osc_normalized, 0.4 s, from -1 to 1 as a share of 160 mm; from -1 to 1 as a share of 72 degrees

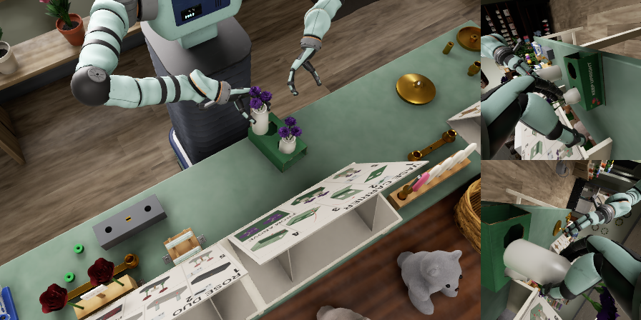R 426 -3 1033, 82 27 -50, -31 95 0, 43, tips 13 11 105, 17 67 105, 4 66 106. L 401 185 1012, 82 -6 -58, 10 99 4, 70, tips 13 2 105, 18 -80 105, 3 -81 105. Base. Camera 969 -357 1962, -42 22 -88, 50 87 -2

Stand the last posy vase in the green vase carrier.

[-0.017, 0.192, -0.048, -0.002, 0.000, 0.080, 0.30, 0.000, 0.000, 0.000, 0.000, 0.000, 0.000, 0.000, 0.000, 0.000, 0.002, 0.006, -0.002, 0.000, 0.000, 0.000, -0.75, 0.000, 0.000, 0.000, 0.000, 0.000, 0.000, 0.000, 0.000, 0.000, 0.000, 0.000, 0.000]
